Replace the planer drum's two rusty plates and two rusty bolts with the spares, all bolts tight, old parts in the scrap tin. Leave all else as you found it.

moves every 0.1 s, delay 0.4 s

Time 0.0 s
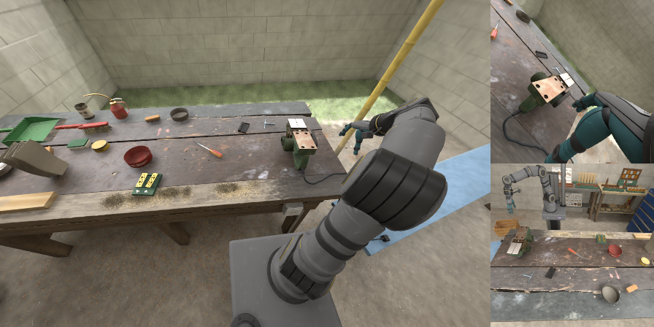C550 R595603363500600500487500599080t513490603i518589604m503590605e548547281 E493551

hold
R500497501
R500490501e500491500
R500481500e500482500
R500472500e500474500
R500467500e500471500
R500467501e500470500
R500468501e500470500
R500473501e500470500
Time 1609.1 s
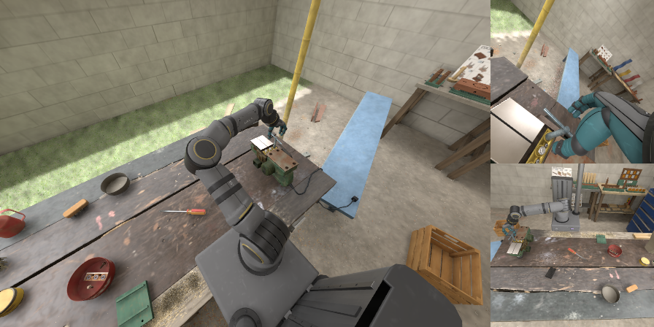C551 R536633403497600499581503558053t512506605i520572606m505572606e472579322 E462552

R500491500504413501500e552515530
R502494500503413502500e547529541
R503497499502413502500e545542546
R504500498501417502500
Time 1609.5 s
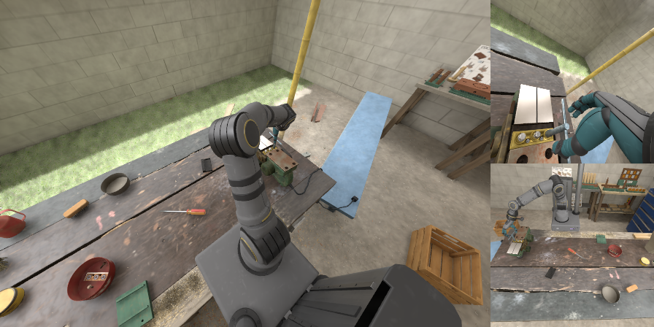C551 R536634401500600496507504600053t512506605i520572606m505572606e497556316 E462552

R503505497500438502500
R503510496
R501515497
R500517498
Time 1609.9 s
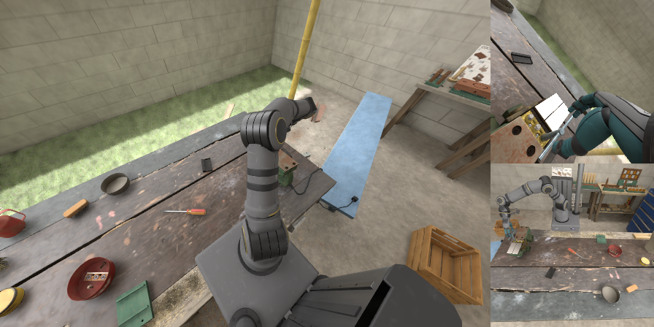C551 R536631401502600500426502567053t512506605i520572606m505572606e512562326 E462552

R500514500
hold
hold
hold
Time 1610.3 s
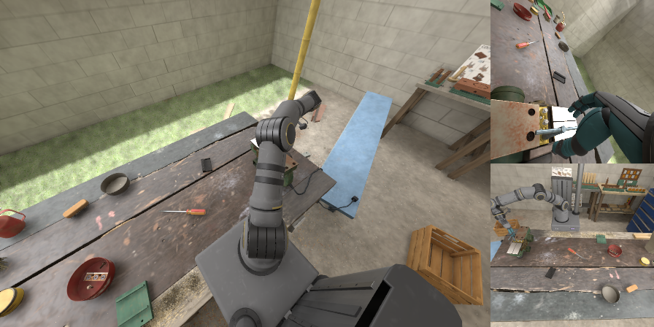C551 R536633401501600501402500521053t512506605i520572606m505572606e520572334 E462552

hold
R499499500500516500500
R498499500500533500500
R498499500500547500500
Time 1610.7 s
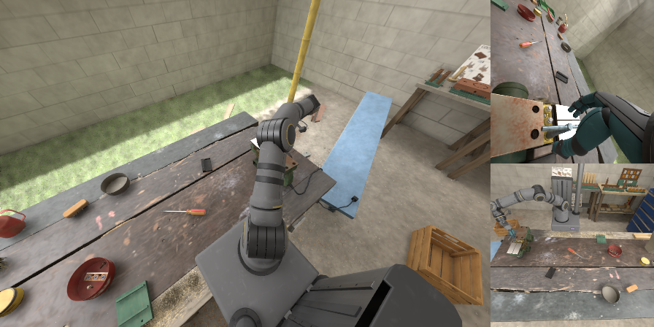C551 R536637401500600500402500520053t512506605i520572606m505572606e520574335 E462552

R498499500500554500500e473467473
R498499501500556500500
R499499501500557500500
R499499501500557500500
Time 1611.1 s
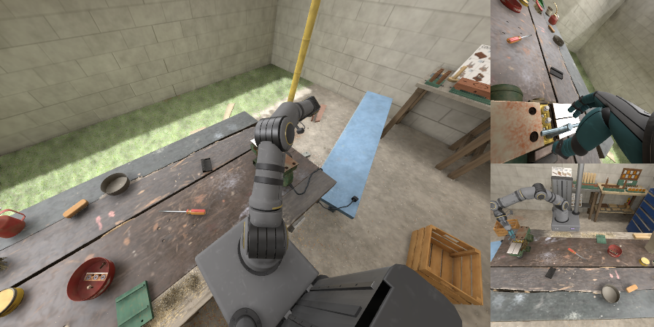C551 R536637401500600500407500537053t512506605i520572606m505572606e519571333 E462552

R499500501501557500500
R499500501501557500500
R499500501501557500500e463493482
R500500502500557500500
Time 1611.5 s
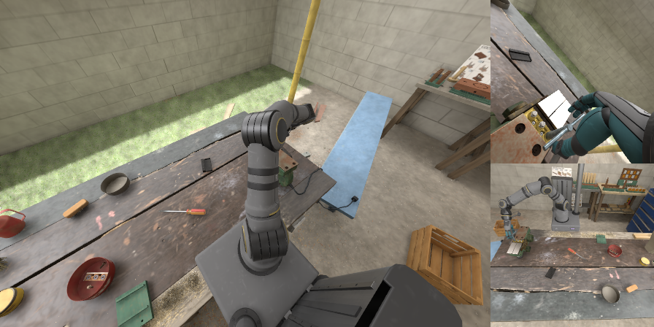C551 R536637401500600500442500582053t512506605i520572606m505572606e511561325 E462552

R500500502500557500500
R500499503501556499500e429537507
R500497504501556498500
R500496504501556498500
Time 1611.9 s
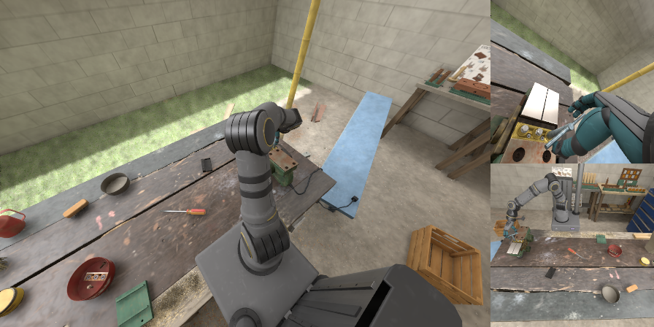C551 R536637401500600499499501600053t512506605i520572606m505572606e502556317 E462552

R499496504501557498500
R500497503501557498500
R500498502500558498500
R501499501500558498500
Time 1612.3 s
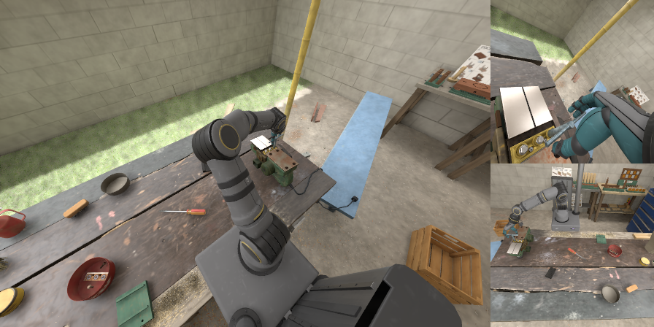C551 R536638402498600499555502584053t512506605i520572606m505572606e484564318 E462552

R502500501500558499500e513546530
R503501500500558499500
R503501499500558499500
R502501499500558500500
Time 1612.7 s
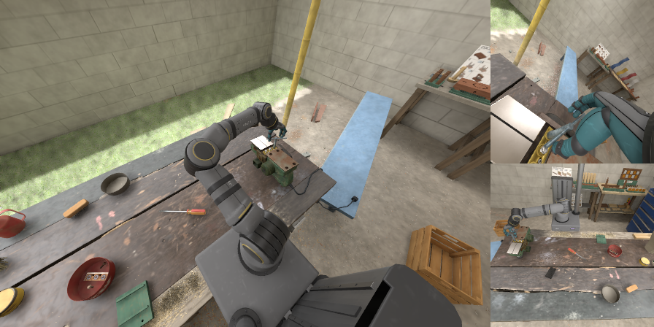C551 R536637403499600500592501539053t512506605i520572606m505572606e470584324 E462552

R502500498500555500500
R502500498500541500500
hold
hold
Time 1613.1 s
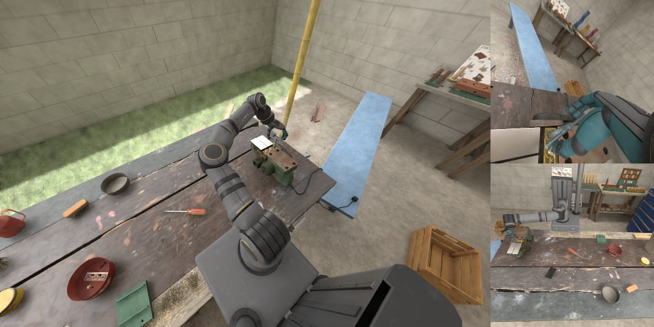C551 R537637403500600500598500480053t512506605i520572606m505572606e475596333 E462552

hold
hold
hold
R499499501500475500500e471500488
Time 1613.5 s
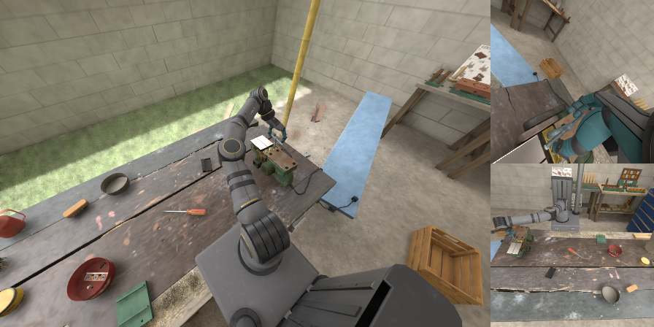C551 R537637402501600501582500442053t512506605i520572606m505572606e488599341 E462552

R498497502500450500500
R497494501500429500500
R497490499500419499500e443467452
R498489497500416498500e462449451
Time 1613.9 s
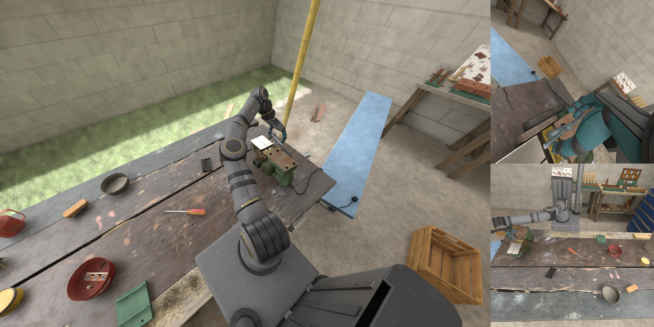C551 R537637402500600500581500441053t512506605i520572606m505572606e490599341 E462552

R498489497500414497500e488430453
R499490496501414497500e522410456
R499492495501414498500e559402461
R500495495501415499500
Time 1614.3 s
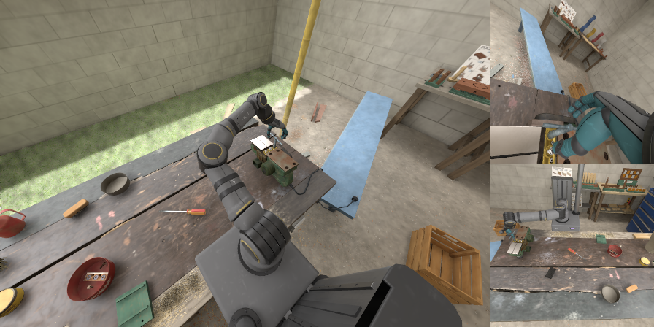C551 R536635403497600501600503506053t512506605i520572606m505572606e475594332 E462552

R499495496502415499500
R499493499503414499500
R499490500504413500500e567493514
R500491501504413500500e552514530
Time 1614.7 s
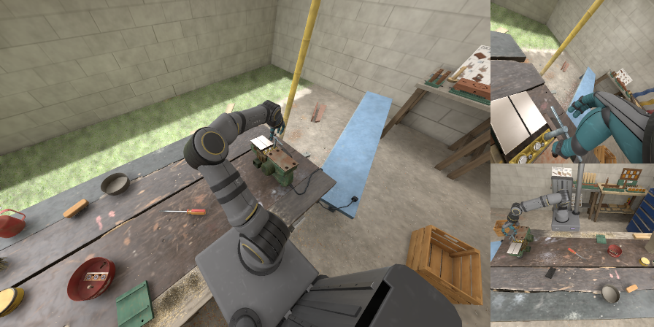C551 R536633402498600498558503582053t512506605i520572606m505572606e476571319 E462552

R501494500503413501500e545530541
R502497499502413502500e545542546
R503500497500418503500
R503505497500439503500
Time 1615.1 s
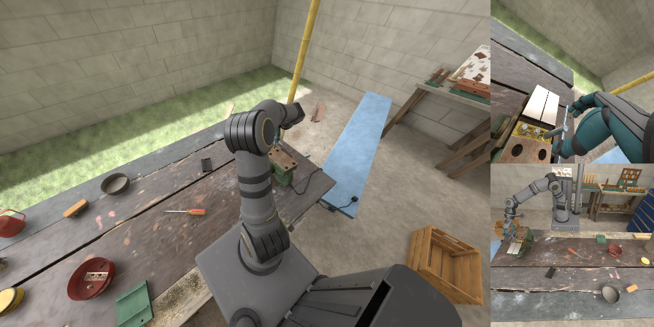C551 R535633401501600497473503596053t512506605i520572606m505572606e502556317 E462552

R503510497499463502500
R502514497
R500516498
R500513499
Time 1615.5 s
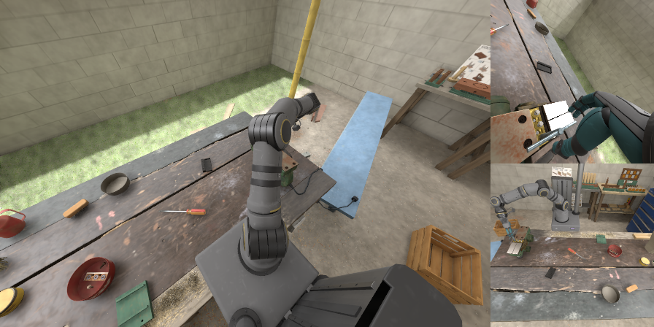C551 R536631401502600501409502541053t512506605i520572606m505572606e515566329 E462552

R500509500
hold
hold
hold
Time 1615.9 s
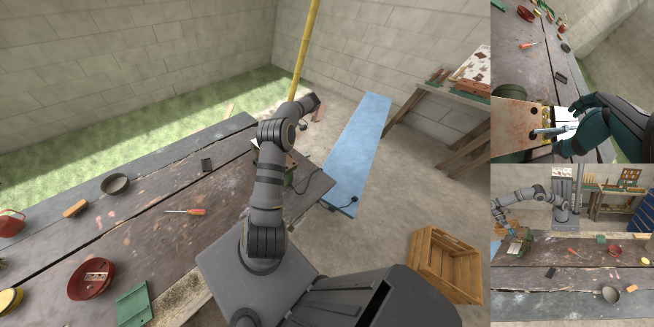C551 R536635401500600500402500520053t512506605i520572606m505572606e520573334 E462552

hold
R499499500500516500500
R498499501500533500500
R498499501500547500500e475468477
R498499500500554500500
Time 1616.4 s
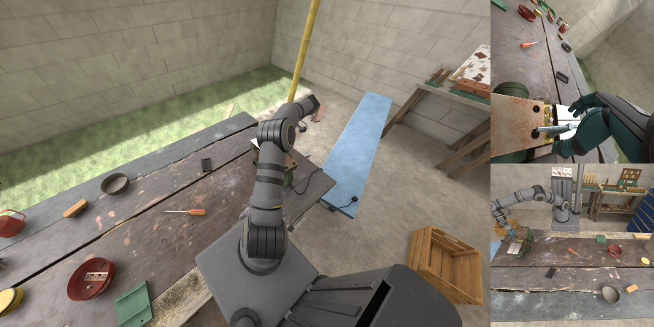C551 R536637401500600500402500519053t512506605i520572606m505572606e520574335 E462552

R498500500501556500500
R499499500501557500500
R499500501501557500500
R499499501500557500500
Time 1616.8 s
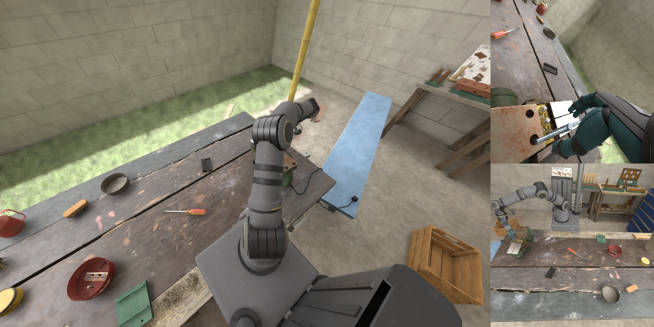C551 R536637401500600500413500549053t512506605i520572606m505572606e517569332 E462552

R499500501500557500500e468487476
R499500501500557500500
R500500502500557500500
R500499503501557500500e441519498
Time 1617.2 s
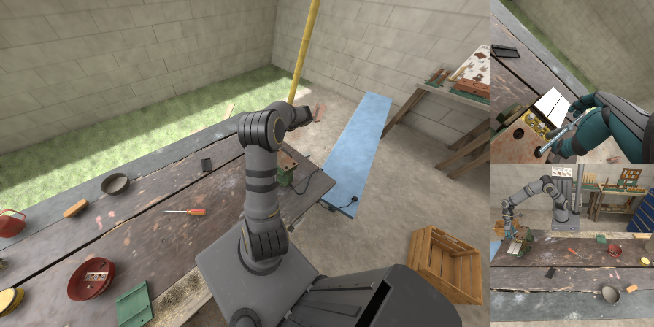C551 R536637401500600500455500589053t512506605i520572606m505572606e509559323 E462552

R500499503501557499500
R500497504501557498500
R499496504501557498500
R499496504501557498500
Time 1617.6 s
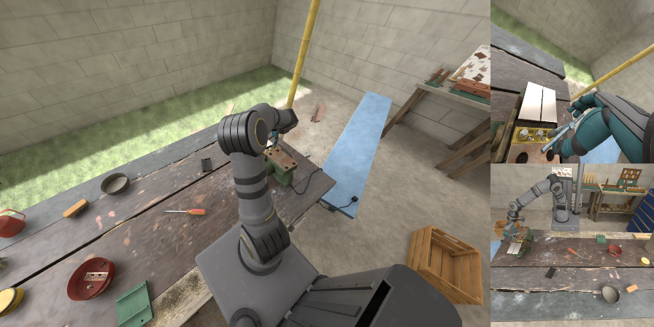C551 R536638401499600499513502599053t512506605i520572606m505572606e499556316 E462552

R500497503501557498500
R501498502500557498500e481566525
R501500501500557498500
R502500501500558499500
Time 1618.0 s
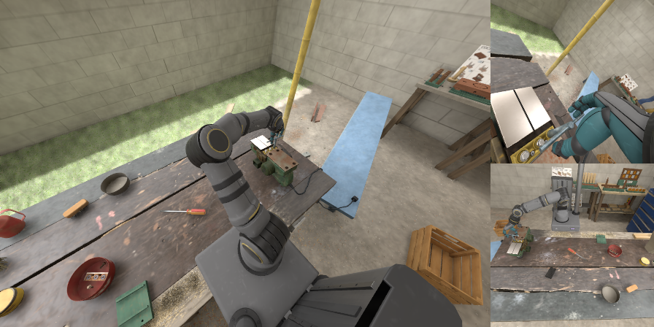C551 R536638402498600499566502575053t512506605i520572606m505572606e479569319 E462552

R502501500500558499500
R503501500500558499500
R502501499500558499500
R502500498500555500500
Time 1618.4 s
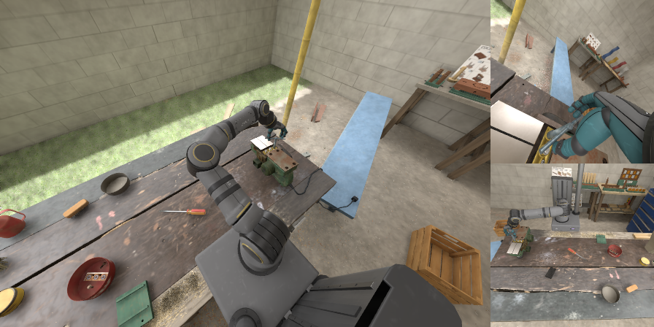C551 R536637402499600500597501525053t512506605i520572606m505572606e470589326 E462552

R502500498499541500500
R502499498t501500500
hold
R500499499500504500500
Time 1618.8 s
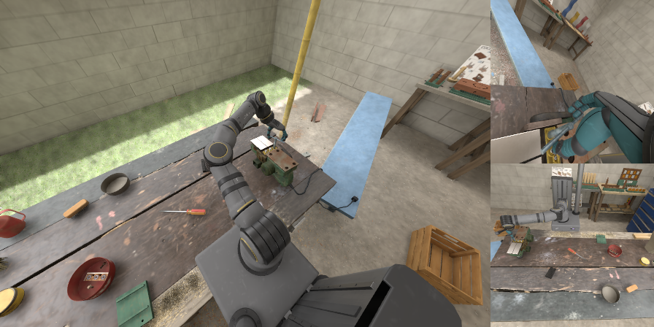C551 R537637403500600501594500466053t512506605i520572606m505572606e479597335 E462552

Rt501501500
hold
Rm500499499
R500499500500496500500e495503499
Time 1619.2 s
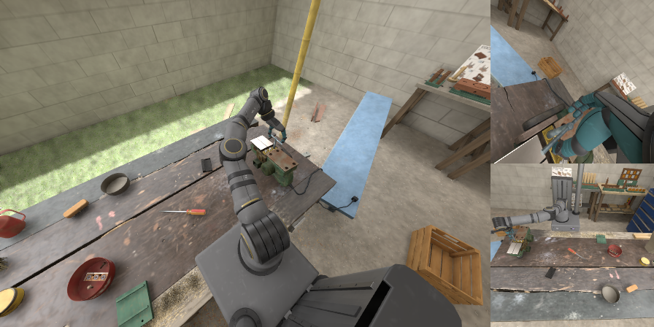C551 R537637402500600500581500441053t512506605i520572606m506572606e490599341 E462552

R499499501500475501500e471500487
R498497502500451501500
R497494501500430500500
R497491499500420499500e443468452
R498489497500416498500m500501501e461451451
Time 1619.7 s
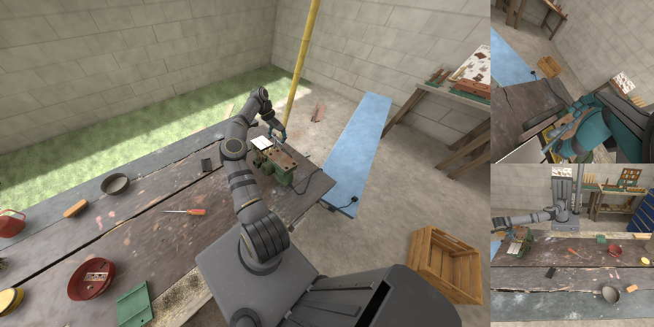C551 R537637402500600500581500441053t513506605i520572606m506572605e490599341 E462552

R498489497501415498500e488431453
R499490496501414498500e522411456
R500492495501415498500
R500495495501415498500
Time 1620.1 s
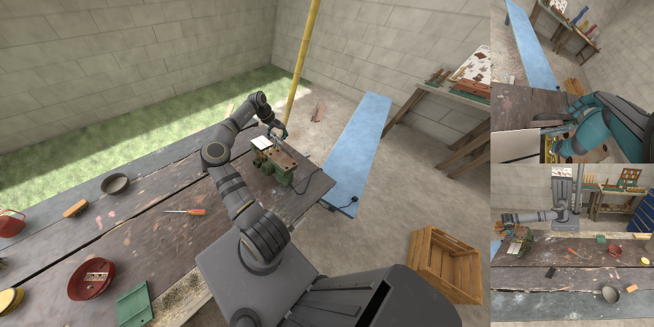C551 R536636403498600500600502495052t513507605i520572606m506571605e475595332 E462552

R499495497502415498500e595435481
R499493499503414499500e584465497
R499491500504413500500e567493515
R500492500504413501500e554514530
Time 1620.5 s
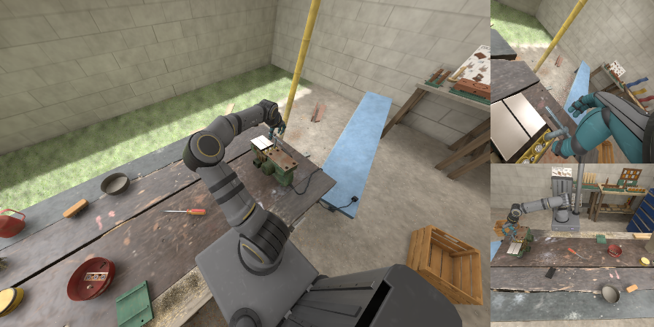C551 R536633402498600499566503575053t513507605i520572606m506573606e476571319 E462552

R501494500503413502500e548529541
R502497499502413502500e546541546
R503500498500417502500
R503505497499438502500
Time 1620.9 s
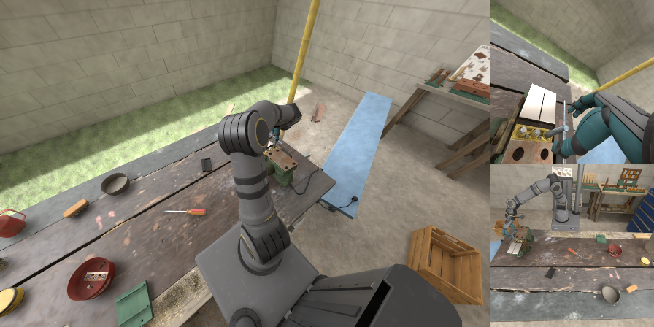C551 R536633401501600497485503599053t513507605i520572606m506573606e501556317 E462552

R503509497499463502500
R501514497
R500517498
R500514499
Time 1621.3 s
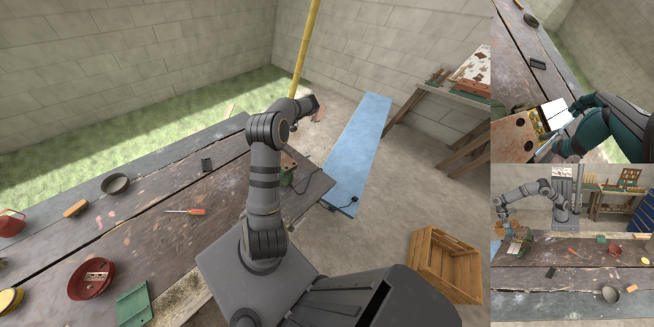C551 R536632401502600501413502550053t513507605i520572606m506573606e515566329 E462552

R500509500
hold
hold
hold
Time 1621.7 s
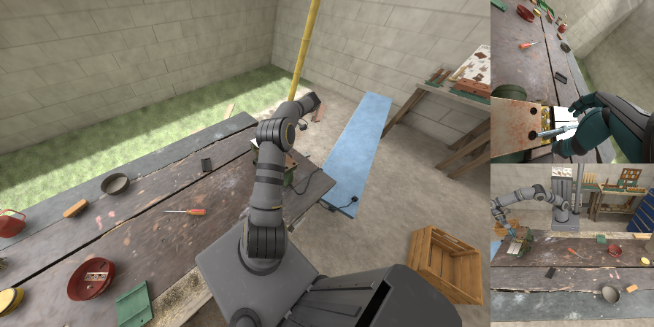C551 R536635401501600500402500520053t513507605i520572606m506573606e520573335 E462552

R499499501500517500500
R498499501500533500500
R498499501500547500500e476468477
R498499500500553500500
